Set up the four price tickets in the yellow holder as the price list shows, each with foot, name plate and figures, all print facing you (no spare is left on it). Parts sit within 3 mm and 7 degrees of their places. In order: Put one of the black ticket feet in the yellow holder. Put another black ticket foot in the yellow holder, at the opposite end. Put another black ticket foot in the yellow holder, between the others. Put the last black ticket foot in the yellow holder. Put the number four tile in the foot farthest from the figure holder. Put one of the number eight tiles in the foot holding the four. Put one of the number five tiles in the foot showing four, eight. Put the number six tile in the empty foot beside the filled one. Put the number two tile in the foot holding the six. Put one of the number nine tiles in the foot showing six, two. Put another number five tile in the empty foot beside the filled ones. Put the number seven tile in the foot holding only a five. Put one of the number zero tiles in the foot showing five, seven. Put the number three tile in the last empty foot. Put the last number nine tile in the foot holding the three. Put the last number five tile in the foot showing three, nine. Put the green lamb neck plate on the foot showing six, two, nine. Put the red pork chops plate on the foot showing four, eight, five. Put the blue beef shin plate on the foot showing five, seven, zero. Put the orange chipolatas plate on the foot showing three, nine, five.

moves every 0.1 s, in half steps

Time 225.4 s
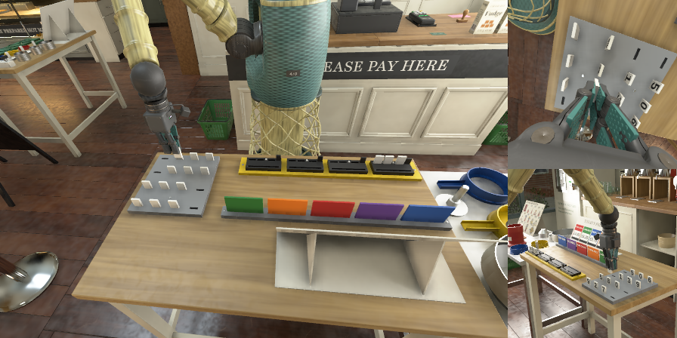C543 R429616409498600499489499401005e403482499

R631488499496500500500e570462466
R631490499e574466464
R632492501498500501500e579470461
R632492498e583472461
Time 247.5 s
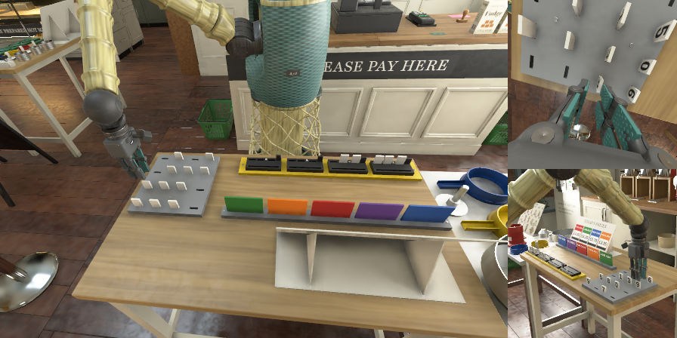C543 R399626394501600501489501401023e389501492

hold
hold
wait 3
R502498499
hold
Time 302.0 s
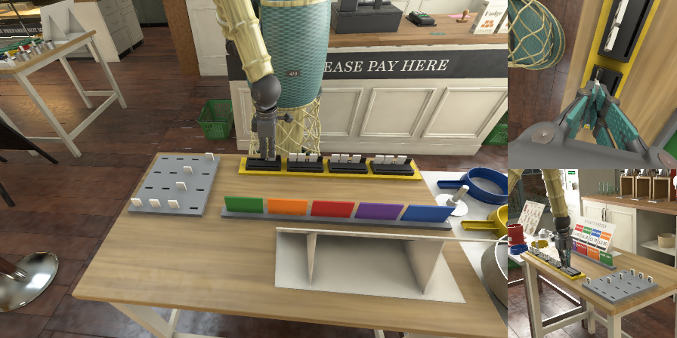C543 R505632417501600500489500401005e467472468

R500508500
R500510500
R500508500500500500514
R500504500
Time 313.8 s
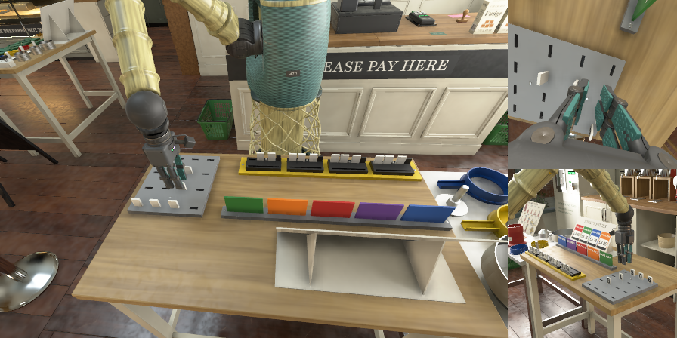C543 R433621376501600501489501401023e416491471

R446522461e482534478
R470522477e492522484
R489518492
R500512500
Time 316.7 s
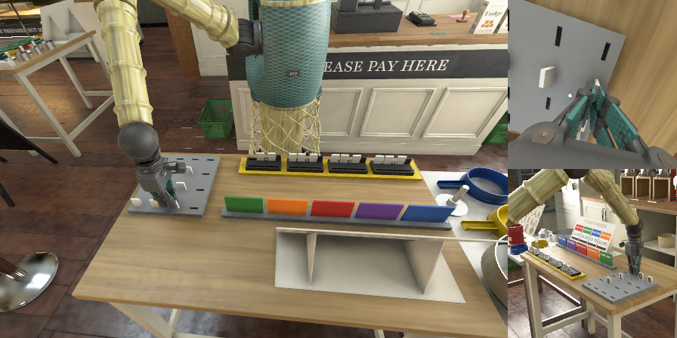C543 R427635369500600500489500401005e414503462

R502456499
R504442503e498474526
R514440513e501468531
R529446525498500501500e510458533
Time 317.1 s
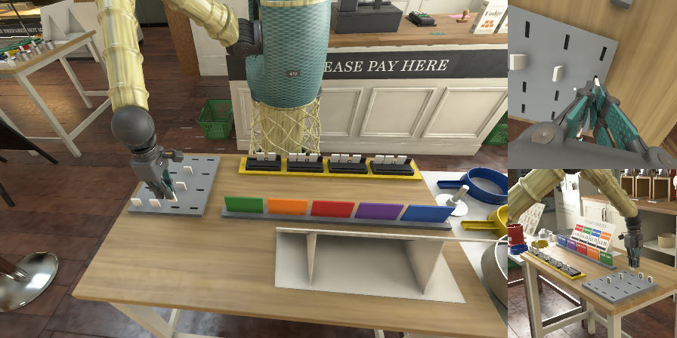C543 R428625370500600500489500401005e414497467

R555458545497500504500e526446536
R579468565497500504500e539438536
R592478576497500504500e548436536
R595484579495500503500e556438534
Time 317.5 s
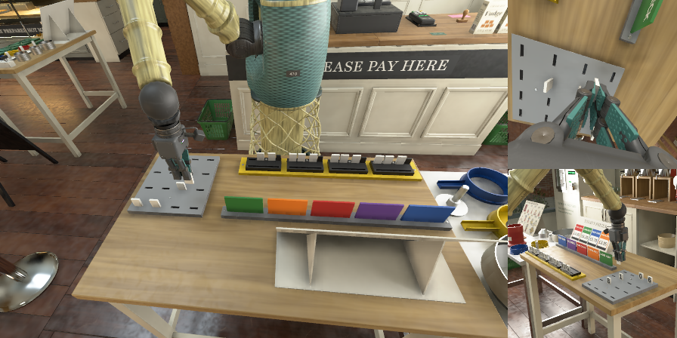C543 R443617382497600497489496401005e422484474

R596492580495500503500e563442530
R595496581497500504500e569446525
R594500580497500504500e576450521
R595504579496500502500e583454520
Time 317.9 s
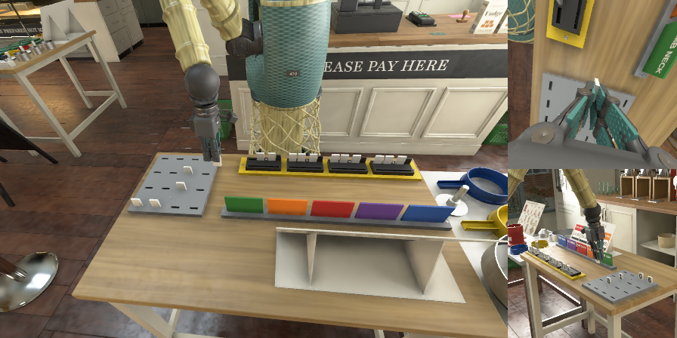C543 R463617400494600493489492401005e438472480

R595508577496500502500e590458516
R591512574496500502500e595464513
R579518565496500502500e591472506
R562524553498500501500
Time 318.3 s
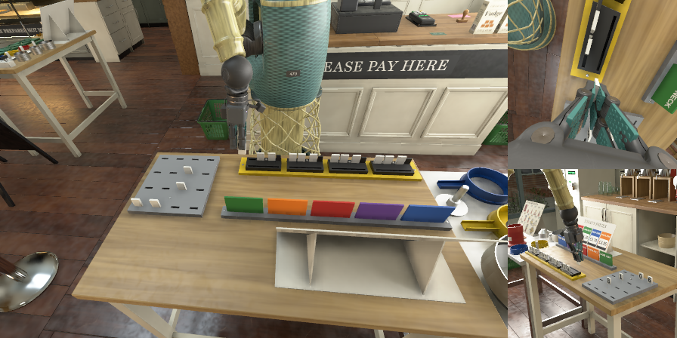C543 R482619415492599489489488401005e459463483

R536536531
R515544512
R503536501
R500522500
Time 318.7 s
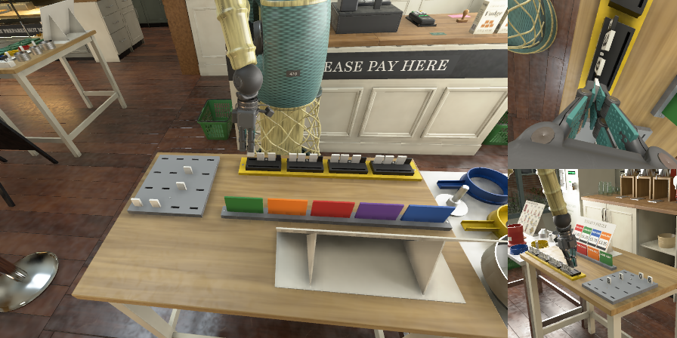C543 R487627420492599490489489401005e470465478

R501510502
hold
hold
hold
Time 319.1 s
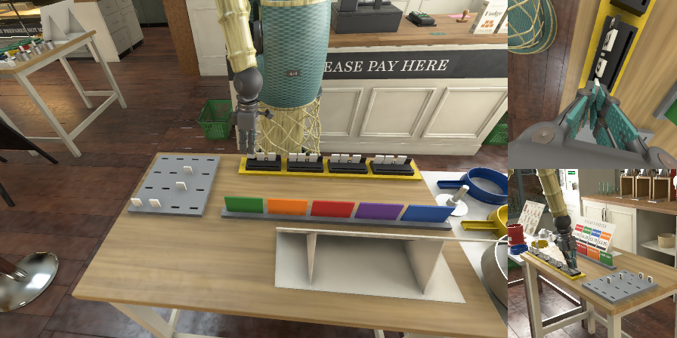C543 R487629420492599489489488401005e471465477

R502500499
R504500498498500501500
R504502500
R504504500
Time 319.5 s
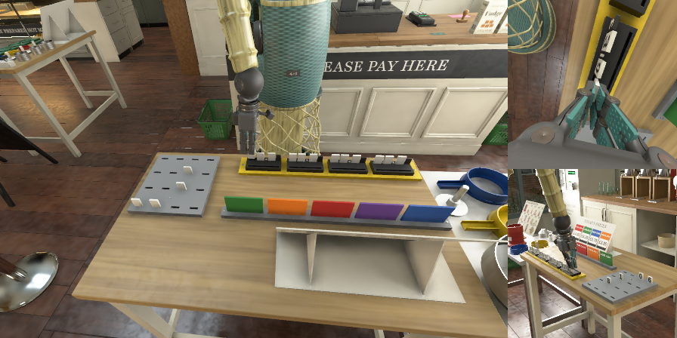C543 R488629420492599489489488401005e473465477

R502508499
R500512500
R500512500e502508490
R501510502
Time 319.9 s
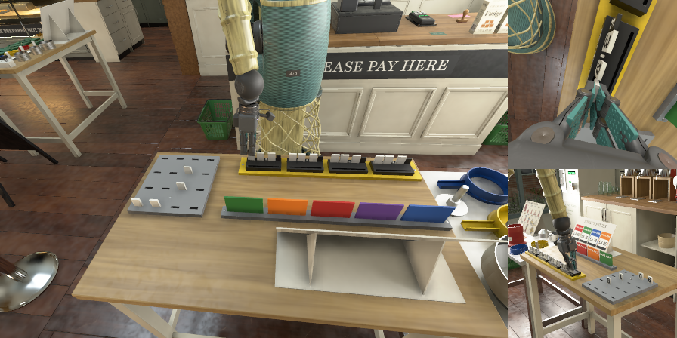C543 R488631419492599488489487401005e474466475

R500500500
hold
hold
R501500502
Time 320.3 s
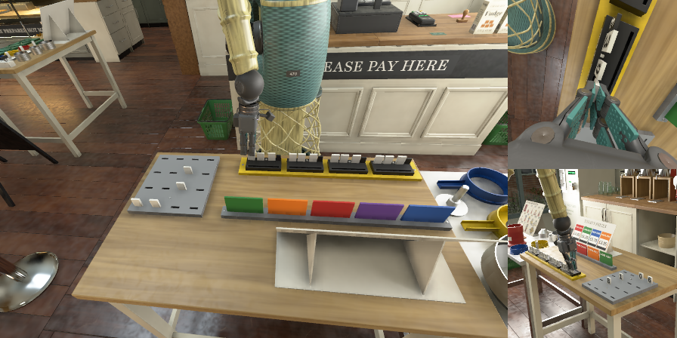C543 R488631419492599488489488401005e473466476

hold
hold
R507502505
R514504509502500499500
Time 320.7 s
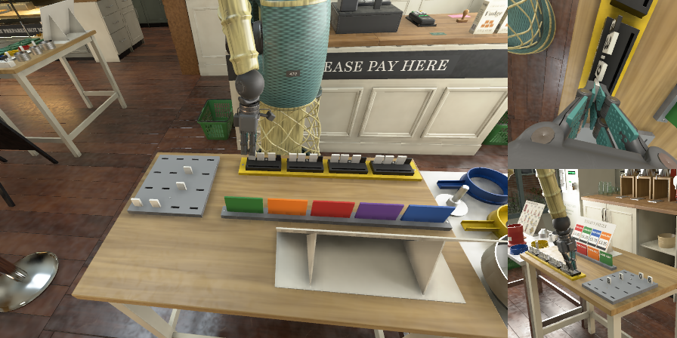C543 R489631420492599488489488401005e474466476

R509506504509500495500
R500506496517500489500
R495508494517498484500
R493510495511498487500
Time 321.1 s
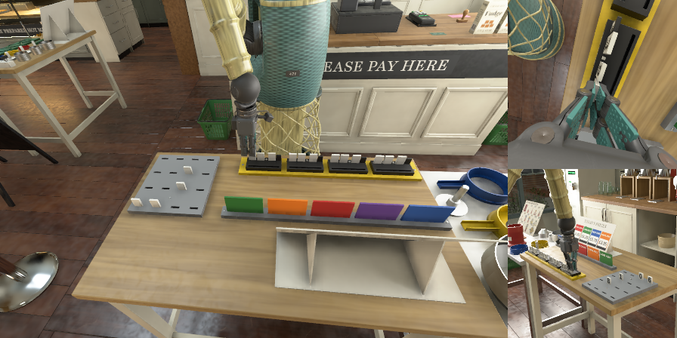C543 R488632419499600498489498401005e459470473

R499506498506500495500
hold
R500498500
R500498500
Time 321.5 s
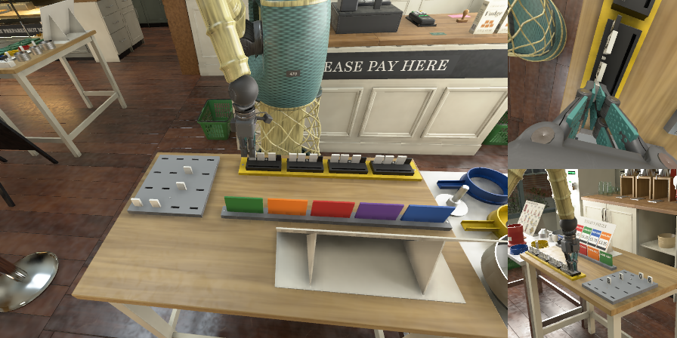C543 R488632419500600500489500401005e454472471

hold
R500502500
R502506499
R500508500
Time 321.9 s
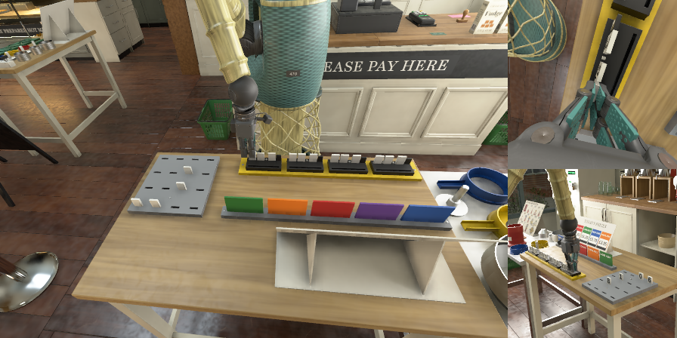C543 R488633419500600500489500401005e454473471

R500508500500500500514
hold
hold
hold
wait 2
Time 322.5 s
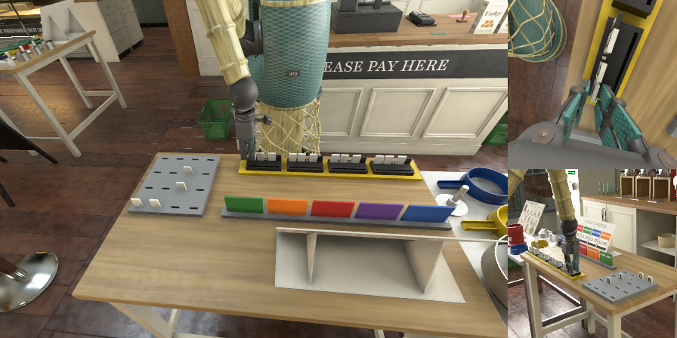C543 R488634419500600500489500401020e454473470

R500486500
R501468497500500500503
R501446484
R500434462e464488530
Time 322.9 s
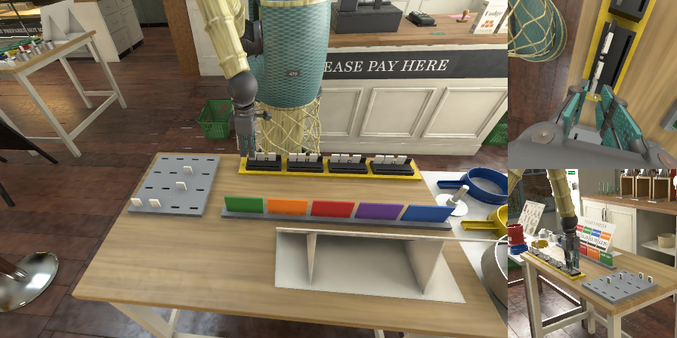C543 R488627417500600500489500401023e452471475

R500438432e464504510
R500452410e475518486
R500466396e485528467
R502474393e493532456
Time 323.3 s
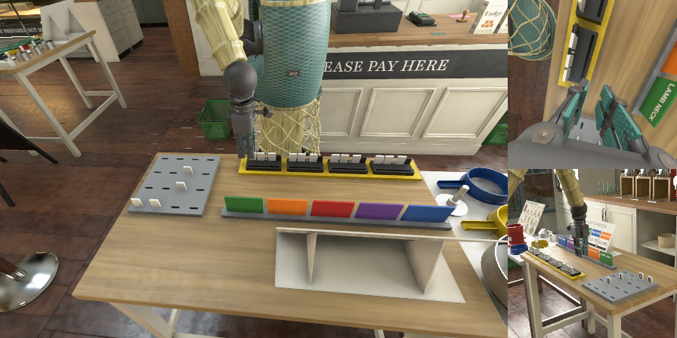C543 R488616400500600500489500401023e446473473

R502482393e501536450
R500488392e506540447
R501494394e508544446
R502500400
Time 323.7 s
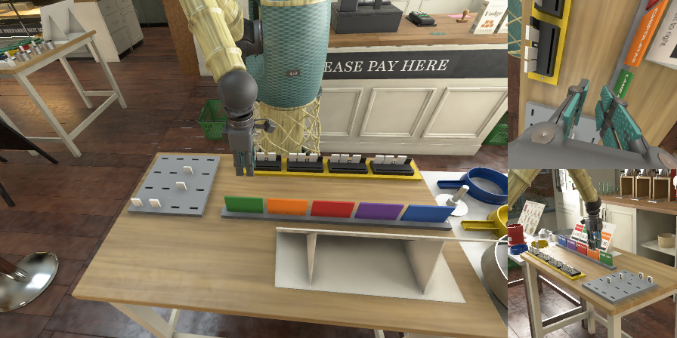C543 R488613377500600501489501401023e446482462

R500510419499500498500
R501518438
R500520466
R501518488
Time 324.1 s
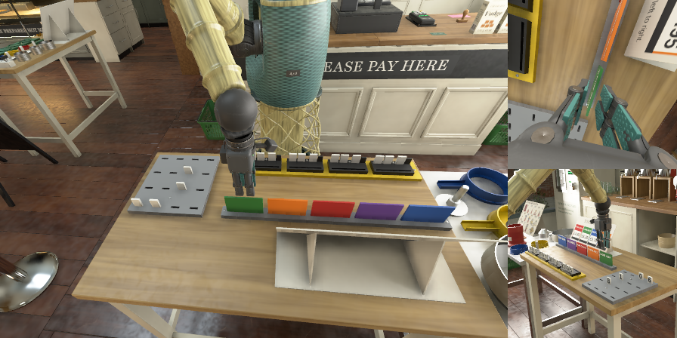C543 R488616363501600501489501401023e449490453

R502510499
hold
R500500500
hold
hold
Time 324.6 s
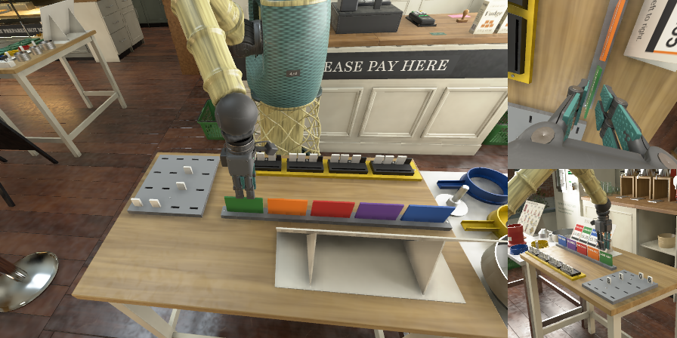C543 R488617362501600500489500401023e449491452

hold
R502510499
R504522498499500503500e505512488
R504534498
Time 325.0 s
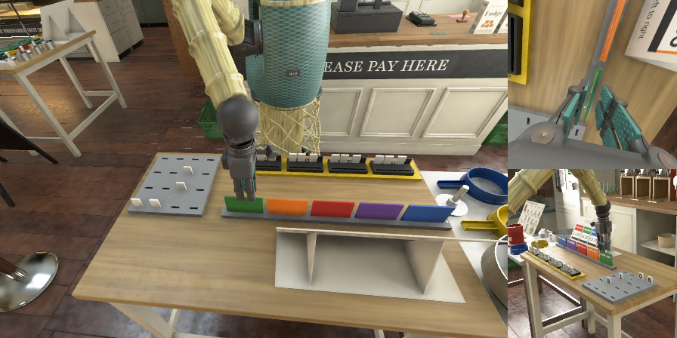C543 R488620362500600500489500401023e450492451

R504542498
R500538500
R500530500
R501520502
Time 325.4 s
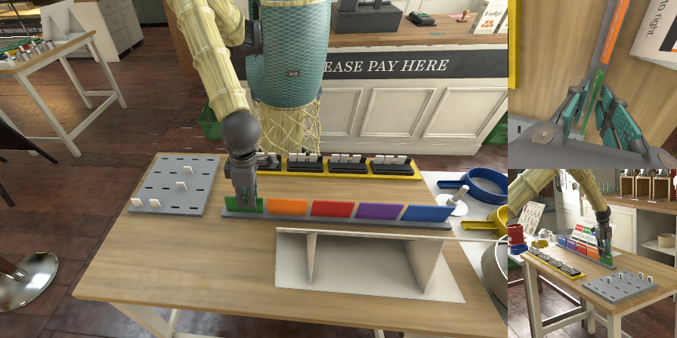C543 R488628362500600500489500401023e451495448

R501512502
R500504500
hold
R500500500500500500477
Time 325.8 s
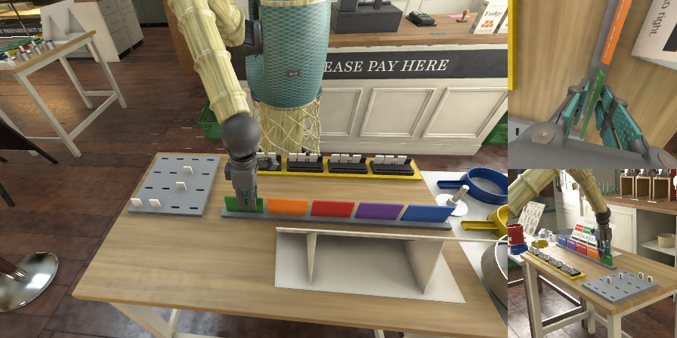C543 R488629362500600500489500401023e452496447

hold
hold
hold
hold
hold
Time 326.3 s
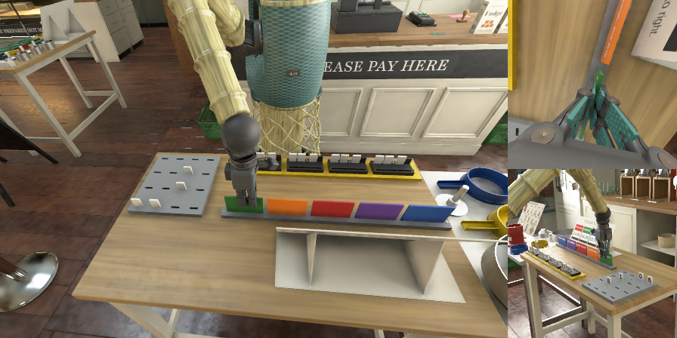C543 R488629362500600500489500401004e452496447

R500488500
R500472500
R501450502e488480520
R501434502
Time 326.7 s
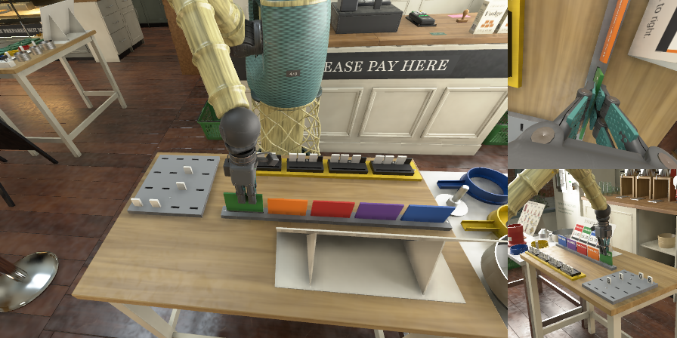C543 R488624362500600500489500401004e450493449

R503420501
R511416503e497466533
R538432516498500501500
R568456530
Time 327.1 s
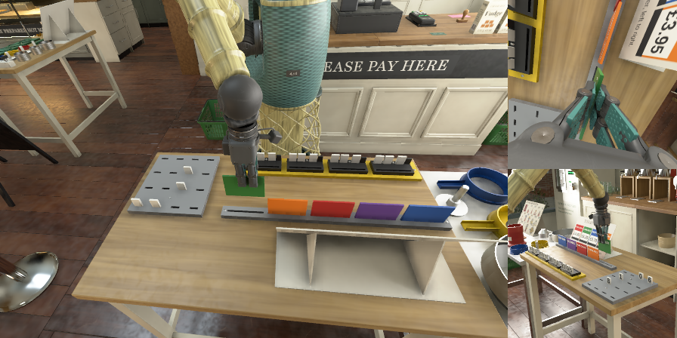C543 R491607363500600499489499401004e451486456

R597478542496500502500e558464519
R612490550496500502500e567468517
R616502554496500502500e577472514
R618506553496500500500e582474514
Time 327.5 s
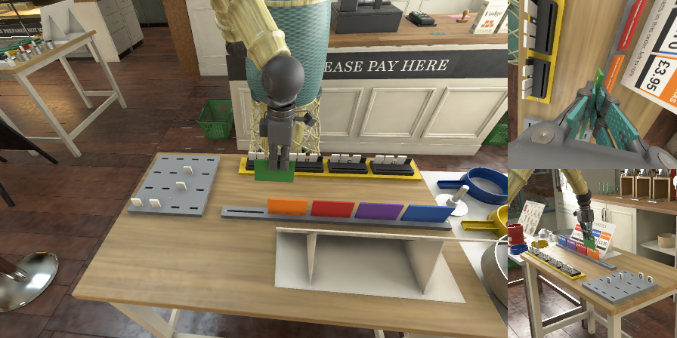C543 R514605374498600496489496401004e466478460

R616512554496500500500e585480512
R616514554496500502500e588484513
R616516554496500502500e592490512
R616520554496500500500e593492514
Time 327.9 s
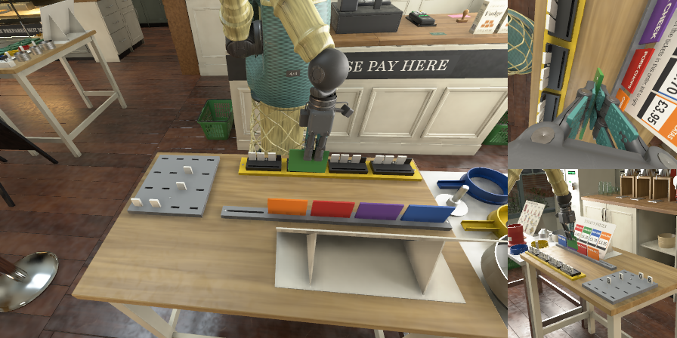C543 R539608385496600493489493401004e486475463

R616524552496500500500e596498515
R613526551496498500500e596502515
R605528549e592506515
R592530542497500499500e583510513
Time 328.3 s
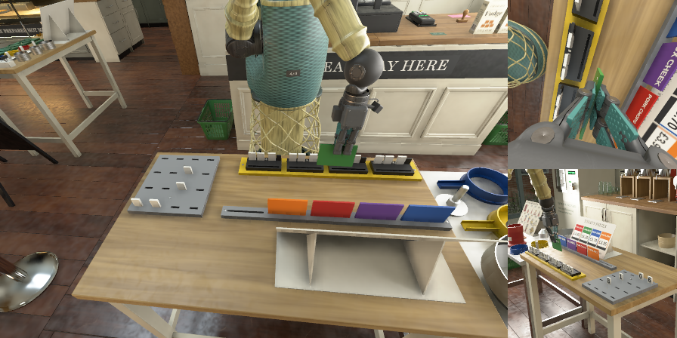C543 R563614396496599490489490401004e507475467

R574530533497500499500e567514508
R553528524498500501500e550514505
R530524514e530512500
R510518506e513508495
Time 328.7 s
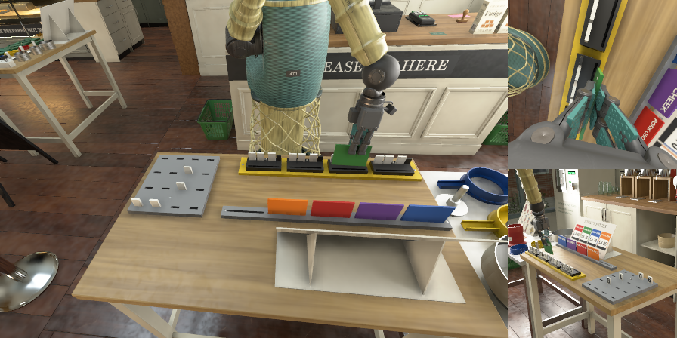C543 R576620402495599489489488401004e519478468

R500510500499500498500e503502496
Re501502497
hold
hold
R499502498
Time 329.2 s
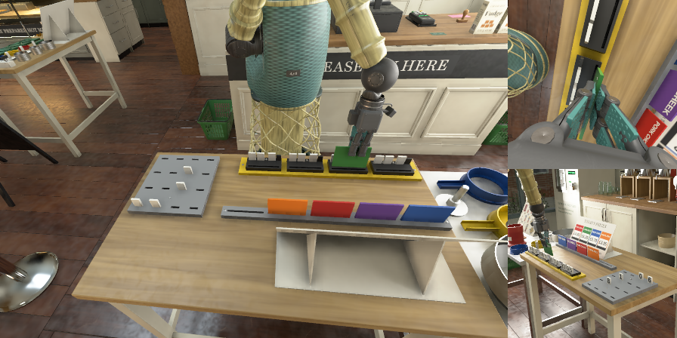C543 R576621402495599488489488401004e519478468

R496506497500496500500
R496510497
R499510498500498500500
R500510500
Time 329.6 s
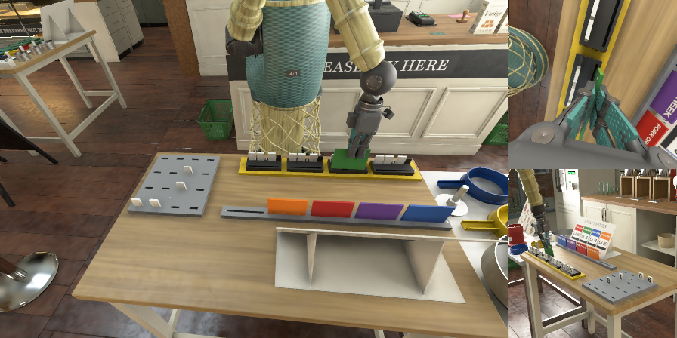C543 R575623401496599488491488401004e519479466

R501510502
R501510502
R500500500
hold
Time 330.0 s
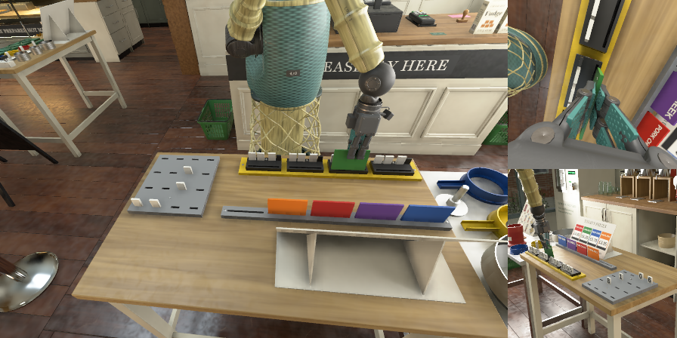C543 R575624402496599488491488401004e520479466

hold
hold
hold
hold
R507502505e497502495
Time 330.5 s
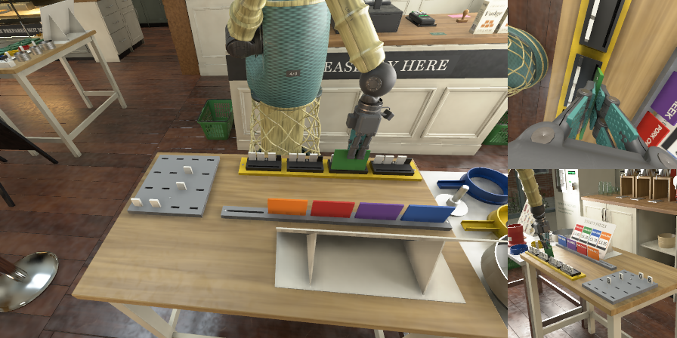C543 R575624402496599488491488401004e520480466

R514502509e496504493
R508504507501500497500e493502495
R501502502502500495500e485500492
R497502499506502495500e470508477
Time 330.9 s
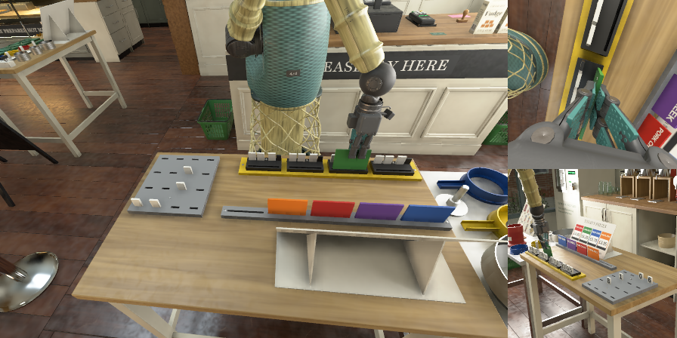C543 R576624403498599489491489401004e519480465

R497504495513504495500
R495504491516504496500
R494504489516500496500
R496502493
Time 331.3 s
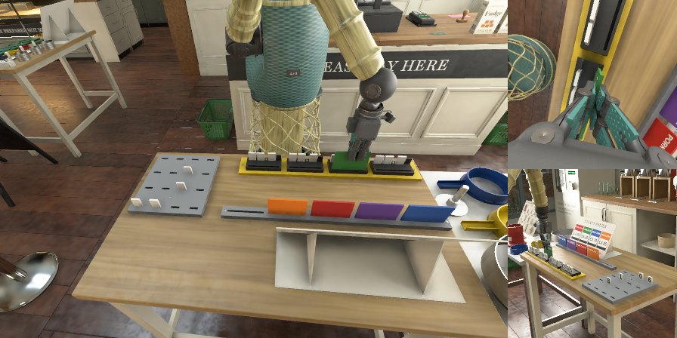C543 R575625401500600500489500401004e510484457

R498500496504500500500
hold
hold
R500504500
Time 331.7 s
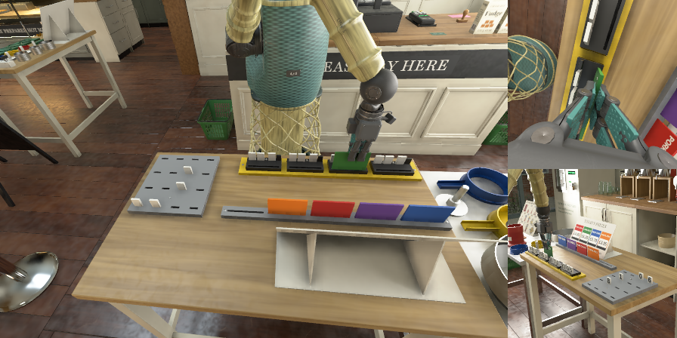C543 R575625400500600500489500401004e509485456

R500508500
R500510500
R500510500500500500510
R500506500500500500506
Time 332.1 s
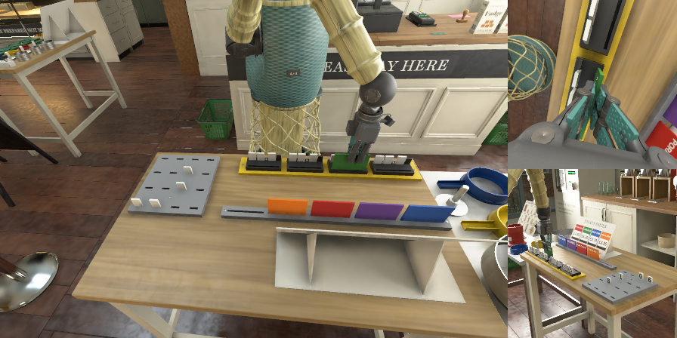C543 R575627400500600501489501401011e510486455

hold
hold
R500498500
R500486500
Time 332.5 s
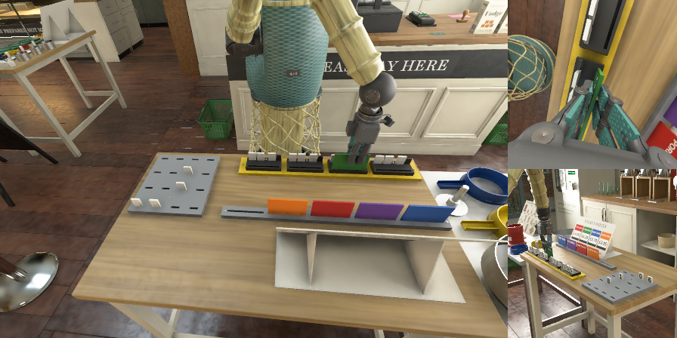C543 R575627400500600501489501401012e510486455

R500472500
R501462502
R501460502
R500470500e485488510
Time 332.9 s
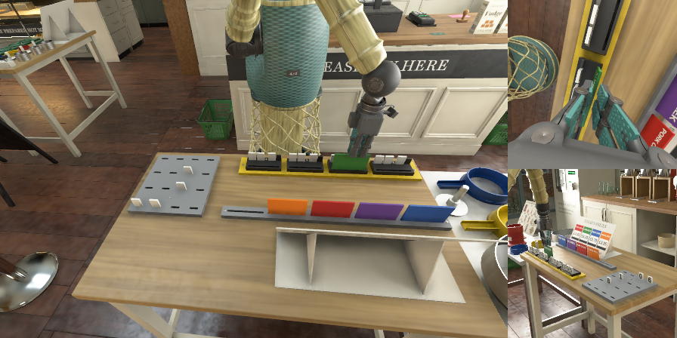C543 R576619400500600500489500401012e508483458

R500482500e488494504
R500492500500500500500
hold
hold
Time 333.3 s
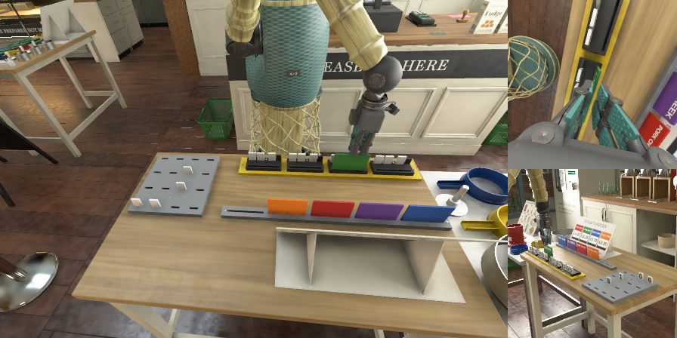C543 R576618400500600500489500401012e507482459

hold
R493496490500500500510
R485492476
R472490451
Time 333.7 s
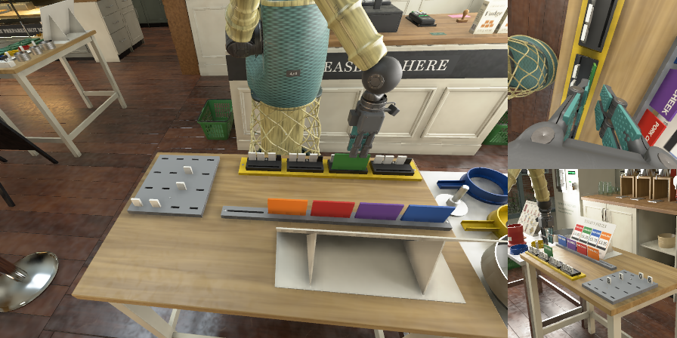C543 R573617397500600500489500401022e506482458

R461488430e465518473
R453488419e458524468
R448490414e460526467
R449490412e464530467
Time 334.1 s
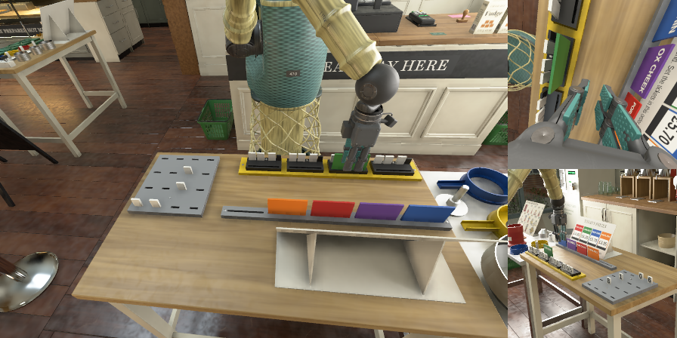C543 R563614379500600501489501401022e498487452

R449492412498500501500e466532466
R451498415e472534467
R454502420e477534469
R462510436e485534472
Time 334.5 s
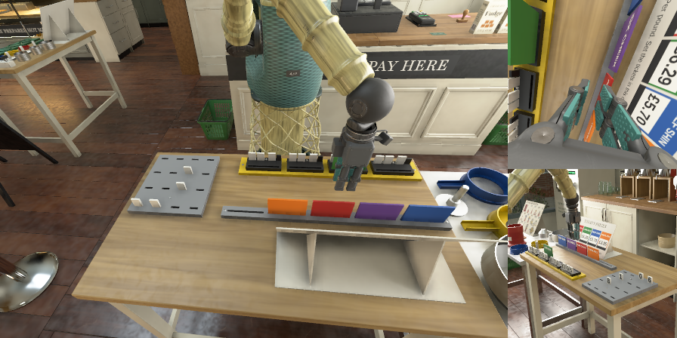C543 R553614361500600500489500401022e491495444

R472516451e491528478
R486518473e497520486
R495516491
hold
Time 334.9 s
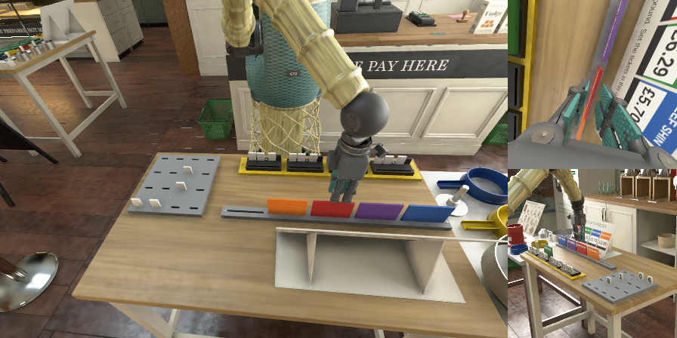C543 R550618356500600500489500401022e490500440

R501502502
R500500500
hold
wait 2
R502508499
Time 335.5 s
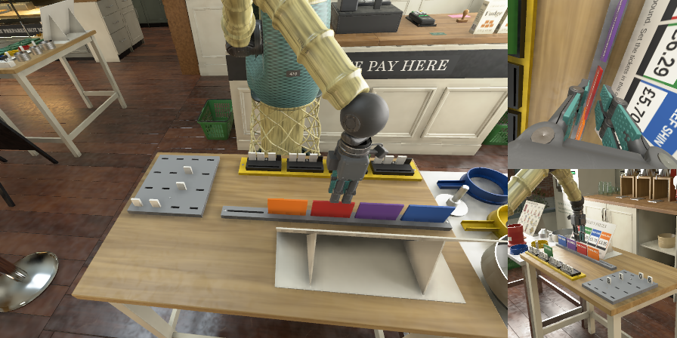C543 R550618356500600500489500401022e490500440

R502520495
R502534495
R501540497
R502538499
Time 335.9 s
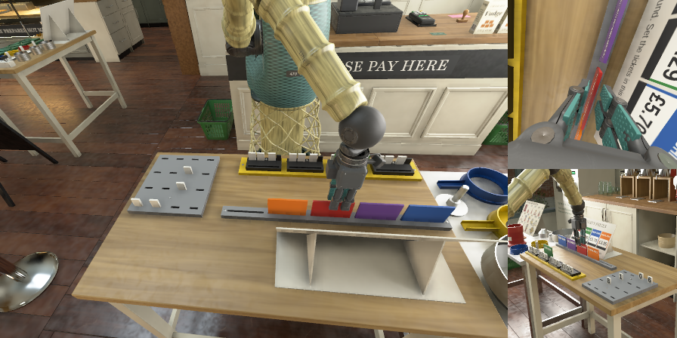C543 R550625355500600500489500401022e491503438

R500530500
R500518500e498510492
R501510502
hold
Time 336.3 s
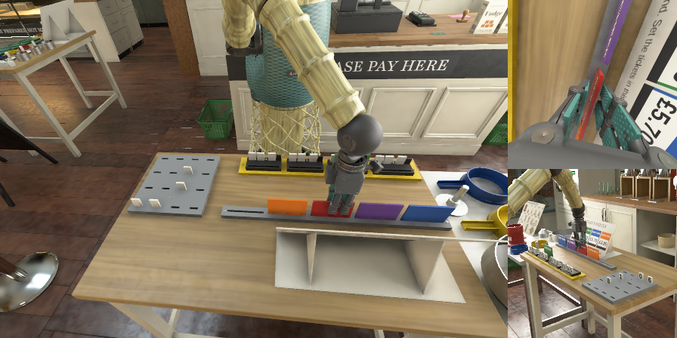C543 R550629355500600500489500401022e492505436

R501502502
R500500500500500500478
hold
R500500500
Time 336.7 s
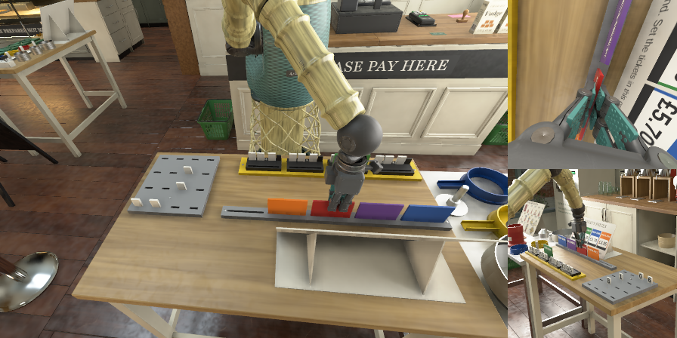C543 R550629355500600500489500401004e492505436

hold
hold
hold
R500488500
R500474500
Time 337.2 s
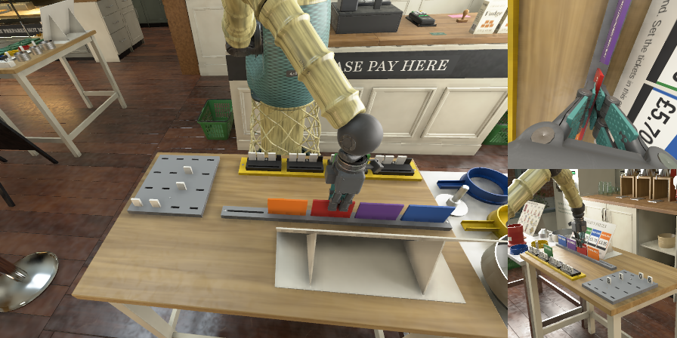C543 R550628355500600500489500401004e492505437

R500454500
R501434502e490472519
R507410505e490460528
R521398514e500454534
